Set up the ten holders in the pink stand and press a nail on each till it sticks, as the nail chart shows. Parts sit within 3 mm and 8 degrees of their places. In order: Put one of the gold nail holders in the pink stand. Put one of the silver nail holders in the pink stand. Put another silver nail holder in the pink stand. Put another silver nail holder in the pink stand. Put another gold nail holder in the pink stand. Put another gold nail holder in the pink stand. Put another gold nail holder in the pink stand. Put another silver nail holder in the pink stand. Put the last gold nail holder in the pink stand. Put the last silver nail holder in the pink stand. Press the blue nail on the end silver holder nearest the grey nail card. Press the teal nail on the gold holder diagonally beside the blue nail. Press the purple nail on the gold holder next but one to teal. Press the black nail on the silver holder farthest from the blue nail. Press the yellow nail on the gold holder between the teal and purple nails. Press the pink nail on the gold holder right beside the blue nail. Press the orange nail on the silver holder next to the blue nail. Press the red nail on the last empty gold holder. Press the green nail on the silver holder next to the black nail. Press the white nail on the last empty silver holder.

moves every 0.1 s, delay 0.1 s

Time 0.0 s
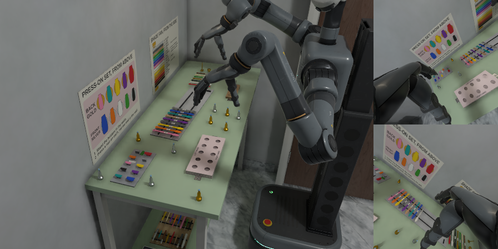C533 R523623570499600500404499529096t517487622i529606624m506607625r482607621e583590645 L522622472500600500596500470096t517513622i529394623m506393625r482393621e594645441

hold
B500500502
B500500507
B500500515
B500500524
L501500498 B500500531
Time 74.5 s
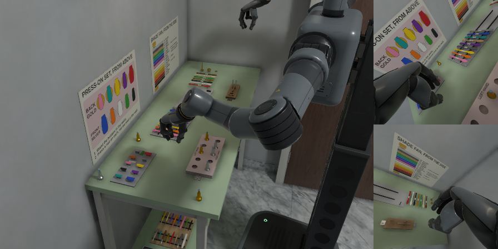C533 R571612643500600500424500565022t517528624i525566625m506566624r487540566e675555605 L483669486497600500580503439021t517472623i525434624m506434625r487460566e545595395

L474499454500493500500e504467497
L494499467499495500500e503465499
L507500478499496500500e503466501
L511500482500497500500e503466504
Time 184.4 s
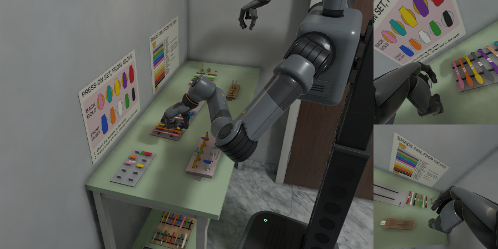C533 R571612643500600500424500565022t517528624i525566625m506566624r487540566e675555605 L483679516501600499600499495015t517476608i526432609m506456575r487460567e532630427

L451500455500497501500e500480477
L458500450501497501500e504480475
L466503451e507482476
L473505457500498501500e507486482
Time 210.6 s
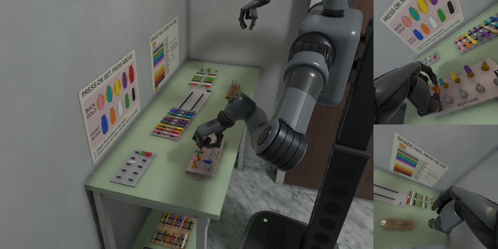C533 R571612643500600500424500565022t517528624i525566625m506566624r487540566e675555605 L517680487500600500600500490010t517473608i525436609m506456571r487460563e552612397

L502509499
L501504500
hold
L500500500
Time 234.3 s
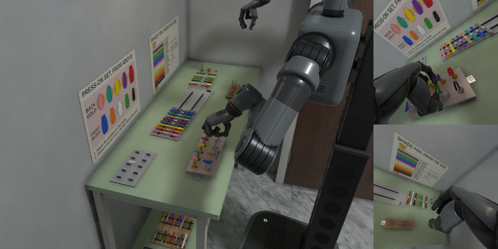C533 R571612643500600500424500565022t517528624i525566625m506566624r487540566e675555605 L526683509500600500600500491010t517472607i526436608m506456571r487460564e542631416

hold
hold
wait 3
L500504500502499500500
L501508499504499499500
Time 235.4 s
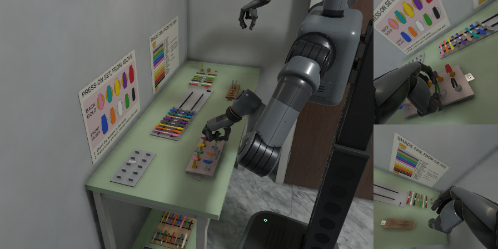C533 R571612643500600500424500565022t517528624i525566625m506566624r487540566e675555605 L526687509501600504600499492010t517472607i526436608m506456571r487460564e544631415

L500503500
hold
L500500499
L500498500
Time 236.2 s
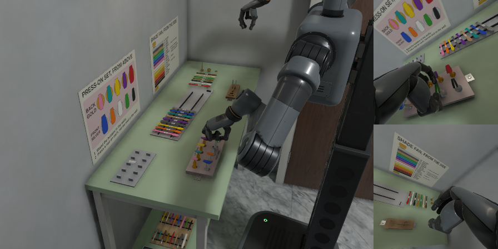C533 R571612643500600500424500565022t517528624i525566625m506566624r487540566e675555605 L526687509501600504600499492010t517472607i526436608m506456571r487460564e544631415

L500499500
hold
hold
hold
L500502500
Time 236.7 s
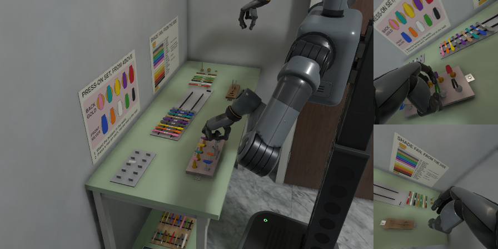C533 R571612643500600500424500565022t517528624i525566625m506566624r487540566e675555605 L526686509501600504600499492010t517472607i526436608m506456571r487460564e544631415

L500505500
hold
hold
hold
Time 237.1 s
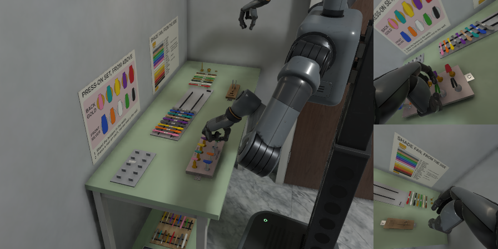C533 R571612643500600500424500565022t517528624i525566625m506566624r487540566e675555605 L526688509501600504600499492010t517472607i526436608m506456571r487460564e545632415

Li500501500
Li500501500
Lt500501500i500499500
Lt500502500i500498500
Lt500503501i500497500
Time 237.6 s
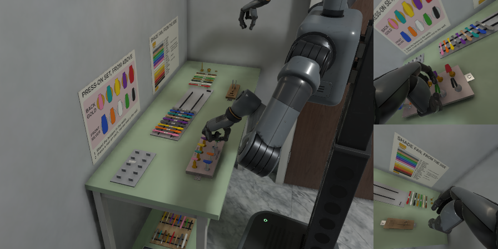C533 R571612643500600500424500565022t517528624i525566625m506566624r487540566e675555605 L526688509501600504600499492010t517473607i526436608m506456571r487460564e545632415

Lt500503500i500496500m500500501r500500501
Lm500500502r500500502
Lm500500503r500500502
L500494500r500500502
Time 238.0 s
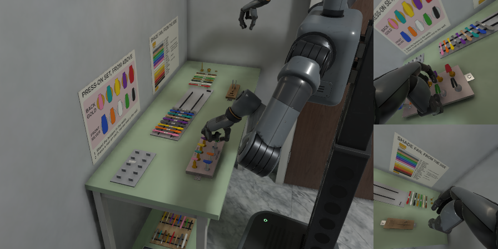C533 R571612643500600500424500565022t517528624i525566625m506566624r487540566e675555605 L526688509501600504600499492016t517476607i526432608m506456573r487460565e545632415

L500484500
L494480501m500500501e492493500
L483484502500501500500
L470489503499501500500
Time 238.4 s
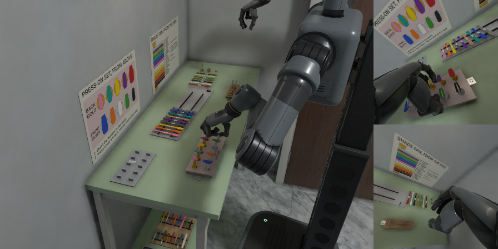C533 R571612643500600500424500565022t517528624i525566625m506566624r487540566e675555605 L524681509501600504600499492016t517476607i526431608m506456575r487460567e543630415

L459494504
L449496506500501501500
L441499506499501501500e480488508
L436500503499501500500e479486509
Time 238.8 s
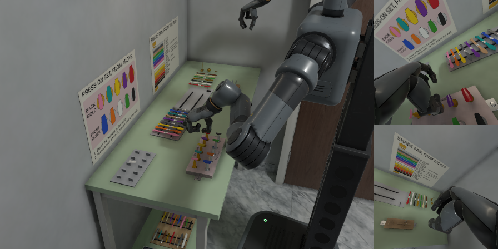C533 R571612643500600500424500565022t517528624i525566625m506566624r487540566e675555605 L504679511501600503600499490016t517476607i526431608m506456575r487460567e537626416

L433499500500501500500e482487508
L434500494500501501500e486488506
L435500487499501501500e488487504
L439500478499501501500e491486500
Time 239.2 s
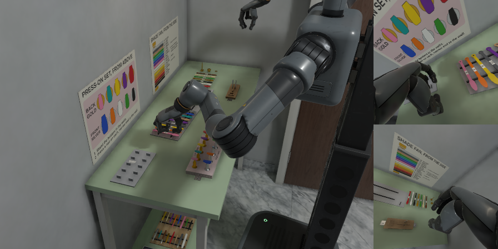C533 R571612643500600500424500565022t517528624i525566625m506566624r487540566e675555605 L475679510501600501599499489016t517476607i526431608m506456575r487460567e529621420

L444500468500501501500e495485494
L453503464500501501500e499487491
L463507466500501501500e500491493
L474512473
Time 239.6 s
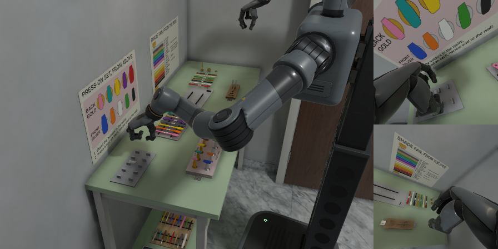C533 R571612643500600500424500565022t517528624i525566625m506566624r487540566e675555605 L452679498501600501599499487016t517476607i526431608m506456575r487460567e526614419

L482514481
L489517489
L494520493
L497520496
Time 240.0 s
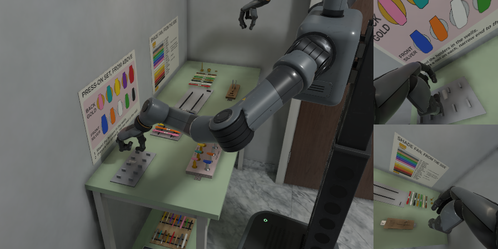C533 R571612643500600500424500565022t517528624i525566625m506566624r487540566e675555605 L445686490500600501599500487016t517476607i526431608m506456575r487460567e526615419

L499519498
L500514499
hold
L500501500
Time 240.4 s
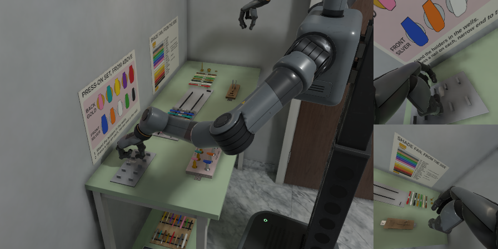C533 R571612643500600500424500565022t517528624i525566625m506566624r487540566e675555605 L445693489500600501599500487016t517476607i526431608m506456575r487460567e527618421

hold
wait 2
L500505500499497500500
L500510500499494500500
L500510501
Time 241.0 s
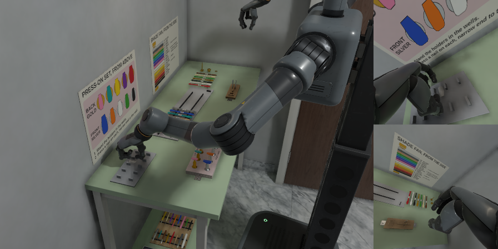C533 R571612643500600500424500565022t517528624i525566625m506566624r487540566e675555605 L444694489500600500599500489016t517476607i526431608m506456575r487460567e527619422

L499509500
L500508500
L500507499
L501505500
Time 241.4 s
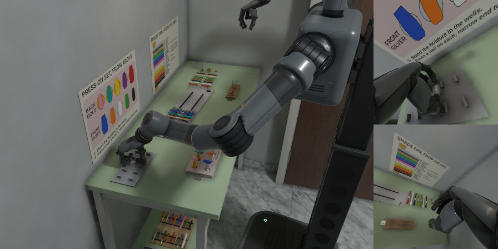C533 R571612643500600500424500565022t517528624i525566625m506566624r487540566e675555605 L444698489500600500600500492016t517476607i526431608m506456575r487460567e527622424

hold
L500500500i500499501
hold
hold
L500500500t501495500i500504500
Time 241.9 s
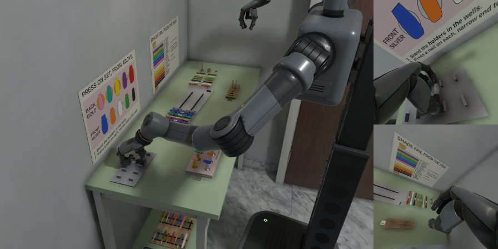C533 R571612643500600500424500565022t517528624i525566625m506566624r487540566e675555605 L444699489500600500600500492016t517476607i526431609m506456575r487460567e528623424

L500499500i500505500
Lt500496500
L500499500t500502500i500501500
Lt500501500m500500498r500500499
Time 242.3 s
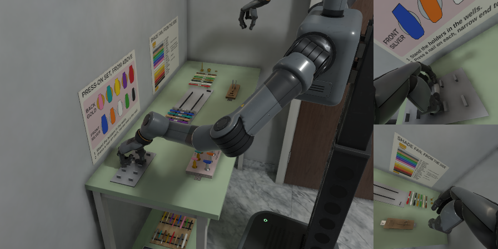C533 R571612643500600500424500565022t517528624i525566625m506566624r487540566e675555605 L444699489500600500600500492011t517473608i526435609m506456575r487460567e528623424

Lt500500499i500501499m500500497r500500498
Lt500499500r500500497
Li500501500m500500498
hold
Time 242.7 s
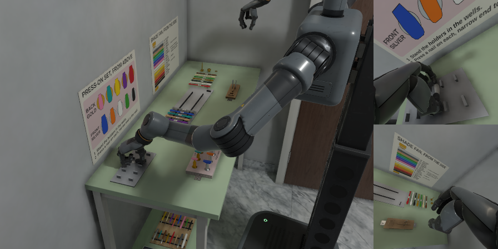C533 R571612643500600500424500565022t517528624i525566625m506566624r487540566e675555605 L444699489500600500600500492012t517474607i526435608m506456572r487460564e528623424

Li500501500
Lt500499500i500502500
L500498500
L500496500t501498499
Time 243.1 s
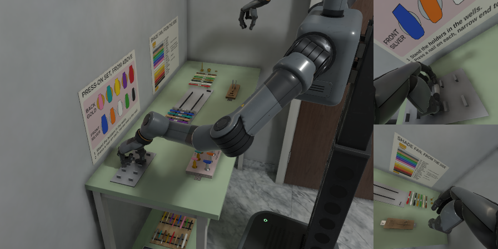C533 R571612643500600500424500565022t517528624i525566625m506566624r487540566e675555605 L444699489500600500600500492011t517474608i526436609m506456571r487460564e528622424

L500493500
L500491500t500498499i500502499
L500489499
L500489500
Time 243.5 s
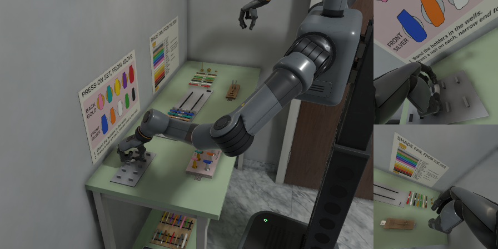C533 R571612643500600500424500565022t517528624i525566625m506566624r487540566e675555605 L444696489500600500600500492011t517473608i526436609m506456571r487460563e527621423

L500493500e498494497
Le498496499
hold
L500500500
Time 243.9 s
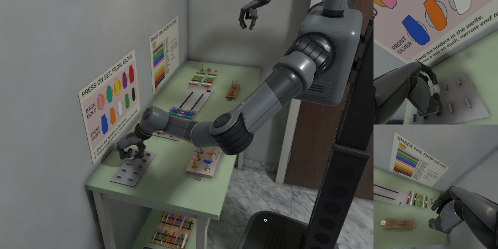C533 R571612643500600500424500565022t517528624i525566625m506566624r487540566e675555605 L444693489500600500600500492011t517473608i526436609m506456571r487460563e527619422

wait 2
L500490500500509499500
L500480500500518497500
L501475500499522496500
L505475501499524495500
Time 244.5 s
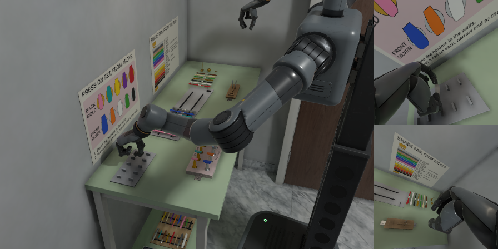C533 R571612643500600500424500565022t517528624i525566625m506566624r487540566e675555605 L444689489502600499598498479010t517473608i526436609m506456571r487460563e526615419

L512479502499524495500
L519484503498524495500
L524489504497524496500
L526492504497524496500
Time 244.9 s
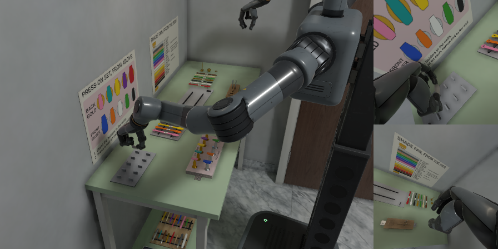C533 R571612643500600500424500565022t517528624i525566625m506566624r487540566e675555605 L450680490508600495584491446010t517473608i526436609m506456571r487460563e524604415

L526496504497525496500
L526497504497525496500
L527498505496524496500
L527498505496524497500
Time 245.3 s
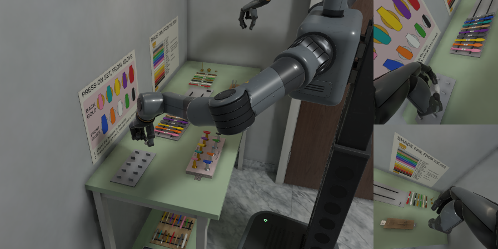C533 R571612643500600500424500565022t517528624i525566625m506566624r487540566e675555605 L461678492509599487557484420010t517473608i526436609m506456571r487460563e524598413

L527499505496524498500e497493502
L527499504496524498500e497493502
L527499504495524498500
L528500504495524498500
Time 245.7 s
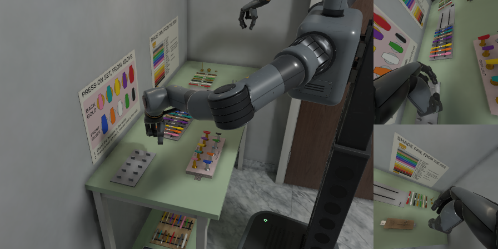C533 R571612643500600500424500565022t517528624i525566625m506566624r487540566e675554605 L473677494505597478525477406010t517473608i526436609m506456571r487460563e524594413

L526499504497524499500
L524499503498523500500
L522500503501523500500
L520500502503524499500
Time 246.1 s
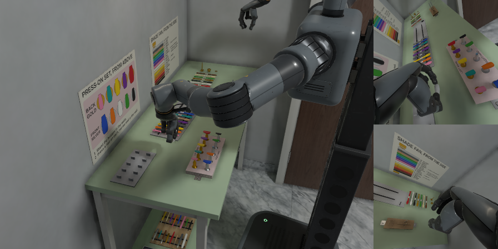C533 R571612643500600500424500565022t517528624i525566625m506566624r487540566e675554605 L484677495496596472489472405010t517473608i526436609m506456571r487460563e523594413

L519500501504524498500
L519500501504524497500
L519501502504524497500
L519501502504524497500
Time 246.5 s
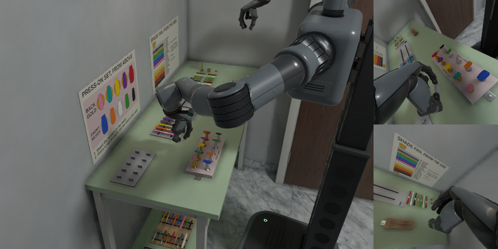C533 R571612643500600500424500565022t517528624i525566625m506566624r487540566e675554605 L493677496489597480455478414010t517473608i526436609m506456571r487460563e523594413

L518500502504524497500
L518500502503524497500
L518501502503524496500
L518501502502524495500e494504508
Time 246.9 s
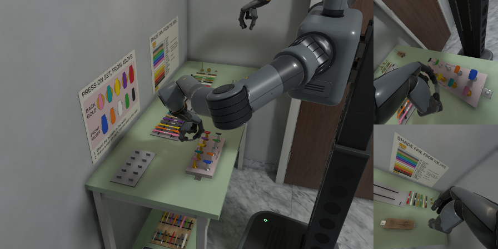C533 R571612643500600500424500565022t517528624i525566625m506566624r487540566e675554605 L501677497488599490426484435010t517473608i526436609m506456571r487460563e523596414

L518501502502524496500e493504510
L518501502502524496500
L518501502501524495500
L518501502501524495500
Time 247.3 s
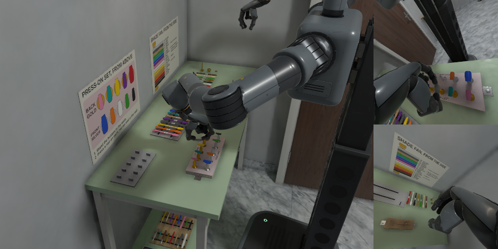C533 R571612643500600500424500565022t517528624i525566625m506566624r487540566e675555605 L509678498492600498406491466010t517473608i526436609m506456571r487460563e520598418

L518502502501524495500
L518503502500523496500
L518504503499516497500
L518506503499509498500
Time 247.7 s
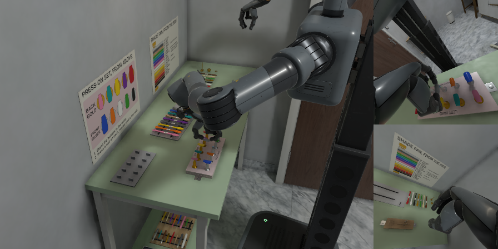C533 R571612643500600500424500565022t517528624i525566625m506566624r487540566e675555605 L517679499498600501400498502010t517473608i526436609m506456571r487460563e518602424

L514510502
L507513500
L503509500
hold
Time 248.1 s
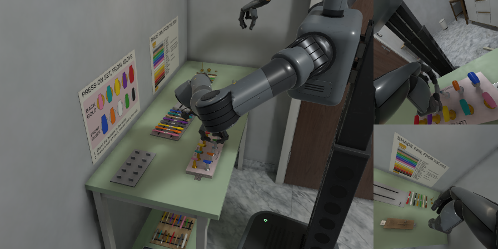C533 R571612643500600500424500565022t517528624i525566625m506566624r487540566e675555605 L523683500500600500401500510010t517473608i526436609m506456571r487460563e517606426

hold
L499500500
hold
L500500500
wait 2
L499504500
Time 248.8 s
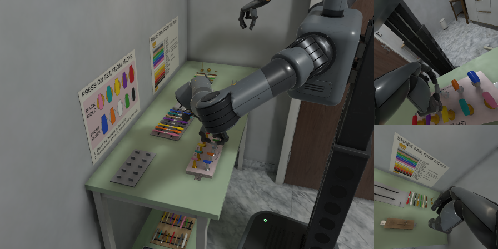C533 R571612643500600500424500565022t517528624i525566625m506566624r487540566e675555605 L523684500500600500400500510010t517473608i526436609m506456571r487460563e517606426

L499508499500501500500
L499508499
L499506500
L500506500
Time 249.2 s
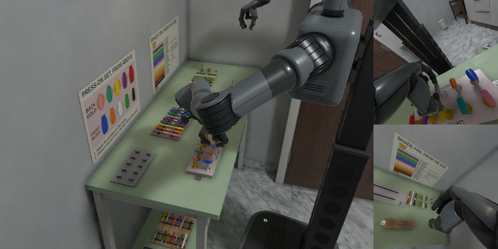C533 R571612643500600500424500565022t517528624i525566625m506566624r487540566e675555605 L523686500500600500401500511010t517473608i526436609m506456571r487460563e518607427

L501505500
hold
hold
L499501499
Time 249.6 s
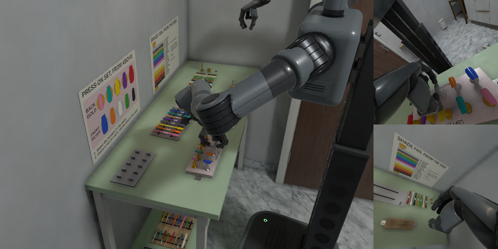C533 R571612643500600500424500565022t517528624i525566625m506566624r487540566e675555605 L523688500500600500401500511010t517473607i526436609m506456571r487460563e518608427

L499499500
L500497500
L500496500
hold
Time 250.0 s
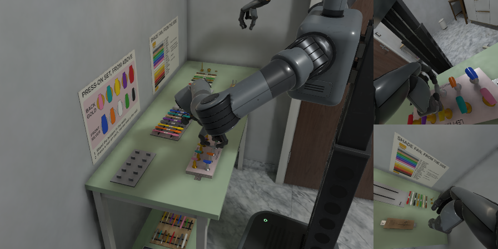C533 R571612643500600500424500565022t517528624i525566625m506566624r487540566e675555605 L523687500500600500401500511010t517473608i526436609m506456571r487460563e518608427

hold
L500499500
hold
hold
hold
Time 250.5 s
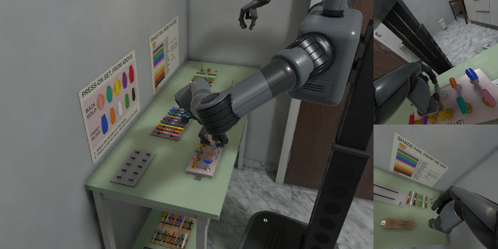C533 R571612643500600500424500565022t517528624i525566625m506566624r487540566e675555605 L523686500500600500401500511010t517473608i526436609m506456571r487460563e518608427

L500502500
L500504500
L500504500
hold
hold
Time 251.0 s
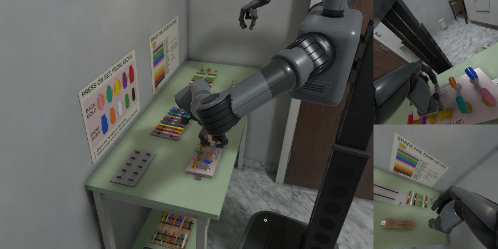C533 R571612643500600500424500565022t517528624i525566625m506566624r487540566e675555605 L523687500500600500401500511010t517473607i526436609m506456571r487460563e518608427

Lt501499500i500502499
Li500501500
Lt500501500i500499500
Lt500502500i500498500
Li500497500
